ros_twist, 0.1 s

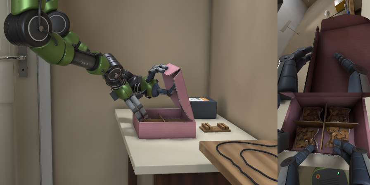R 461 -26 60, 57 -6 -82, -10 -100 0, 50, tips 0 -34 146, 12 33 146, -12 33 147. L 569 -39 195, 30 -87 39, 58 -16 -80, 55, tips 0 36 146, 12 -36 147, -12 -36 147. Base. Camera -86 -1463 366, 35 93 -14, 94 -35 1

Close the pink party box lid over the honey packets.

right_twist: {linear: {x: -0.003, y: 0.001, z: 0.000}, angular: {x: 0.00, y: 0.00, z: 0.00}}
right_gripper: {position: 0.050}
right_thumb: {thumb_x: 0.000, thumb_y: 0.000, thumb_z: 0.000}
right_index: {index_x: 0.000, index_y: 0.000, index_z: 0.000}
right_middle: {middle_x: 0.000, middle_y: 0.000, middle_z: 0.000}
left_twist: {linear: {x: 0.000, y: 0.000, z: 0.000}, angular: {x: 0.00, y: 0.00, z: 0.00}}
left_gripper: {position: 0.036}
left_thumb: {thumb_x: 0.000, thumb_y: 0.000, thumb_z: 0.000}
left_index: {index_x: 0.000, index_y: -0.010, index_z: -0.001}
left_middle: {middle_x: 0.000, middle_y: 0.000, middle_z: 0.000}
cmd_vel: {linear: {x: 0.000, y: 0.000}, angular: {z: 0.00}}
